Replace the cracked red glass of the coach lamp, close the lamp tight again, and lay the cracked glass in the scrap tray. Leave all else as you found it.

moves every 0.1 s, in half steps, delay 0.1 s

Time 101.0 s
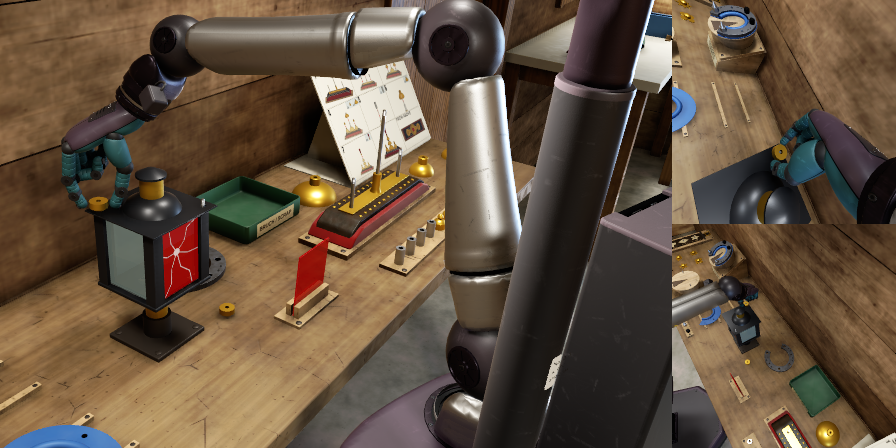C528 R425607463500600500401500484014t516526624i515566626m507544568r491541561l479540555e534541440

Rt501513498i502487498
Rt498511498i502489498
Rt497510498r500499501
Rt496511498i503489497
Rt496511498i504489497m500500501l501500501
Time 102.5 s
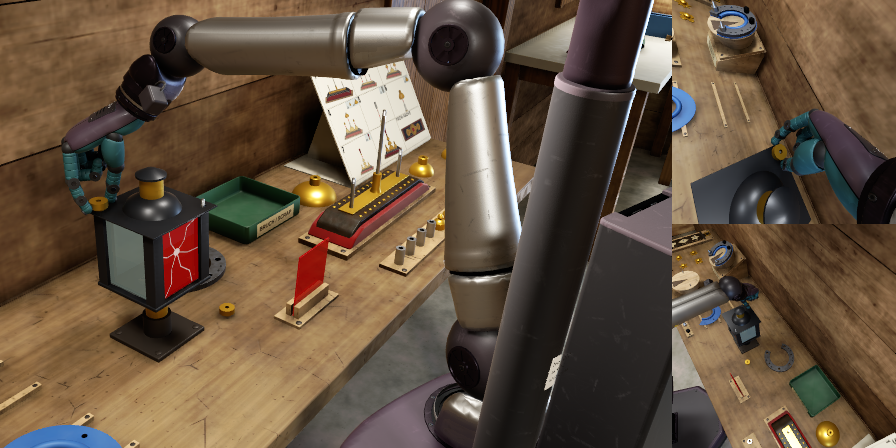C528 R425607463500600500401500485007t501531625i530561626m507544570r491540563l479540556e534541440

Rt514492500i486507500
Rt514494500i486505500
Rt509500499i492499499
Rt504507498i498492498
Rt501512498i501487498
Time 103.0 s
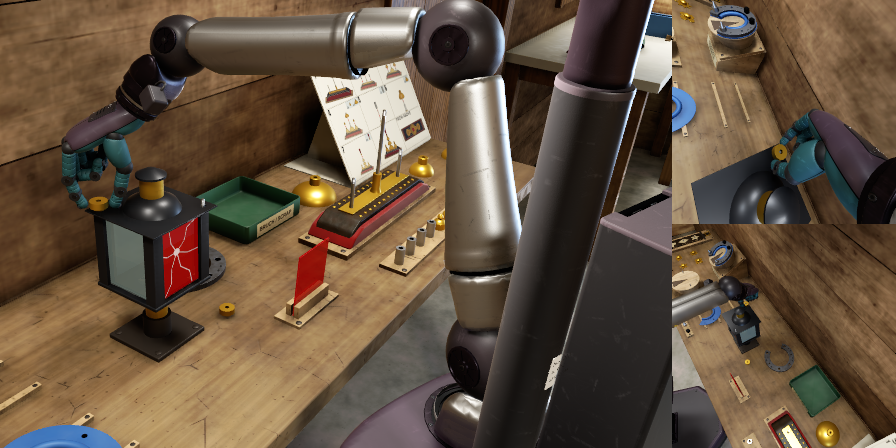C528 R425607463500600500401500484012t516527624i515564625m507544570r491540563l479540556e534541440

Rt499511498i502488498
Rt498510498
Rt498510498i503490497
Rt497511498i504489497
Rt496512498i504489497
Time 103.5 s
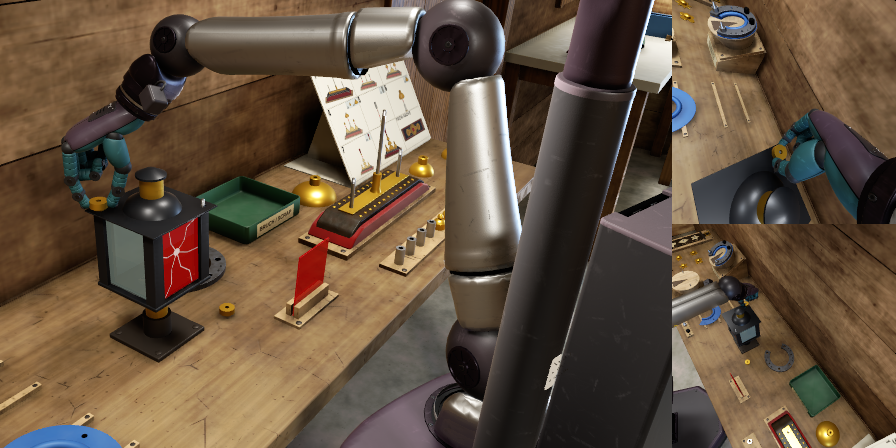C528 R425607463500600500401500485009t514529624i518562626m507544570r491540563l479540556e534541440

Rt496513498i504488497
Rt496514498i503487497
Rt498514498i503487497
Rt500514498i501487497
Rt496504499i503497499r500500501
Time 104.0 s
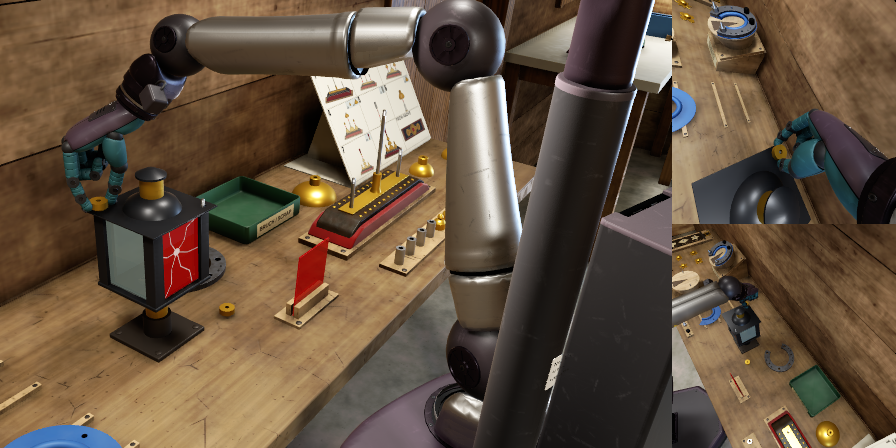C528 R425606463500600500401500485003t504533625i527558626m507544570r491540563l479540556e534541440

Rt495501500i503500500
Rt495498500i504502500
Rt499496500i501504500
Rt505493500i495507500
Rt512492500i488508500
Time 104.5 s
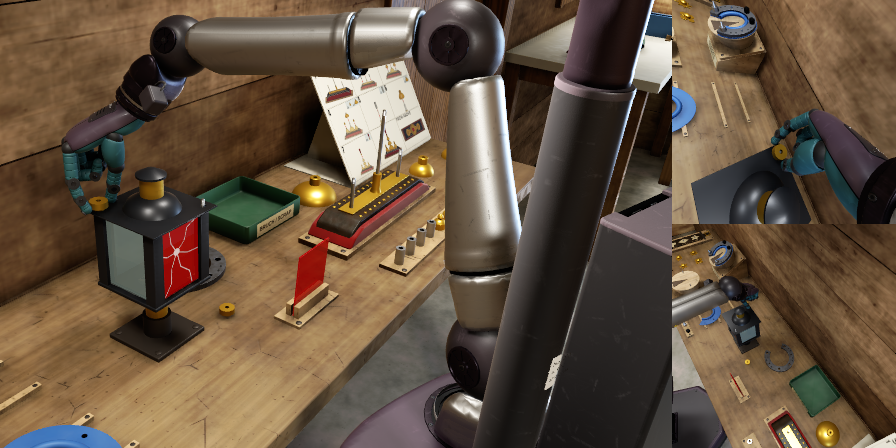C528 R425607463500600500401500484007t501531625i529562626m507544570r491539564l479540556e534541440

Rt516494500i486506500
Rt512498499i490501499
Rt506505499i496495499
Rt502510498i500489498
Rt500512498i501487498
